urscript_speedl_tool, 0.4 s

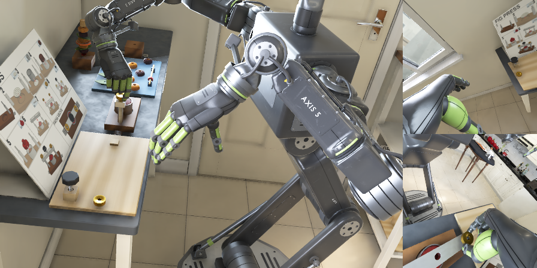R -154 687 1181, 2 100 1, 59 0 -80, 12, tips 13 28 124, 15 66 125, 6 44 63, -10 42 57, -22 41 51. L 36 481 661, 0 100 0, 97 0 26, 96, tips 15 12 123, 21 -106 124, 4 -106 125, -13 -107 122, -28 -104 102. Base. Camera 806, 7 56 83, 99 -13 0

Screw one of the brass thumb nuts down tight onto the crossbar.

speedl(in_tool([0.001, 0.000, 0.002, 0.00, 0.01, 0.47]), a=5) # right
rq_move(255) # right
set_thumb([0.001, 0.002, -0.001]) # right
set_index([0.000, 0.000, 0.000]) # right
set_middle([0.000, 0.002, -0.001]) # right
set_ring([-0.001, 0.003, -0.002]) # right
set_little([-0.001, 0.003, 0.000]) # right
speedl(in_tool([0.000, 0.000, 0.000, 0.00, 0.00, 0.00]), a=5) # left
rq_move(0) # left
set_thumb([0.000, 0.000, 0.000]) # left
set_index([0.000, 0.000, 0.000]) # left
set_middle([0.000, 0.000, 0.000]) # left
set_ring([0.000, 0.000, 0.000]) # left
set_little([0.000, 0.000, 0.000]) # left
set_base([0.000, 0.000, 0.000])
